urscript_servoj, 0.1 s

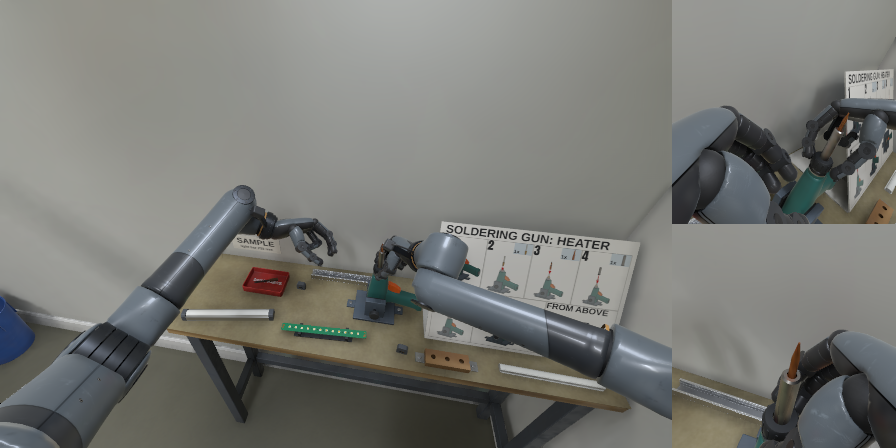R joints 53 43 -71 95 34 -43 90, 646 -2 164, 0 46 -89, 100 -2 -1, 32, tips 16 22 123, 26 71 124, 6 71 124, -13 40 63. L joints 35 34 -15 73 97 -73 -1, 626 133 205, -40 -72 -57, -87 49 -1, 28, tips 17 -25 124, 25 -69 125, 6 -69 125, -13 -40 66. Torso joints 703. Base. Camera 134 15 709, 76 14 -63, 18 -98 0
servoj([0.9334, 0.7581, -1.2377, 1.6616, 0.5861, -0.7522, 1.5625]) # right
rq_move(170) # right
set_thumb([0.016, 0.022, 0.123]) # right
set_index([0.026, 0.071, 0.124]) # right
set_middle([0.006, 0.071, 0.124]) # right
set_ring([-0.013, 0.040, 0.063]) # right
servoj([0.6074, 0.5935, -0.2571, 1.2817, 1.6980, -1.2666, -0.0108]) # left
rq_move(182) # left
set_thumb([0.017, -0.025, 0.124]) # left
set_index([0.025, -0.069, 0.125]) # left
set_middle([0.006, -0.069, 0.125]) # left
set_ring([-0.013, -0.040, 0.066]) # left
set_torso([0.703])
set_base([0.000, 0.000, 0.0000])

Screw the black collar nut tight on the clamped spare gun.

servoj([1.0286, 0.8006, -1.3045, 1.6164, 0.8994, -0.5853, 1.2256]) # right
rq_move(179) # right
set_thumb([0.017, 0.025, 0.123]) # right
set_index([0.026, 0.069, 0.124]) # right
set_middle([0.006, 0.069, 0.124]) # right
set_ring([-0.013, 0.040, 0.066]) # right
set_index([0.026, -0.069, 0.125]) # left
set_middle([0.006, -0.068, 0.125]) # left
set_base([0.000, 0.000, -0.0001])
